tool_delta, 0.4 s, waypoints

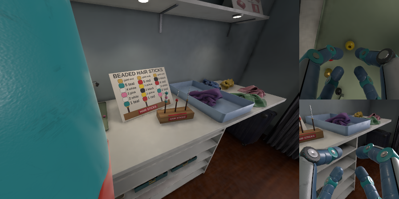R 223 259 13, 44 0 90, 64 70 -31, 30, tips 0 -22 123, 22 0 123, 0 21 123, -22 0 123. L -425 338 599, -2 100 5, 100 2 -2, 27, tips 0 20 124, 20 0 124, 0 -20 124, -19 0 123. Base. Head 58 28. Camera 405, 0 47 88, 100 0 0

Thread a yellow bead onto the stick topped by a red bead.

R500500500500500500499t500500500i500500500m500500500r500500500 L501502550500500500499t500500500i500500500m500501500r500500500 B500500500
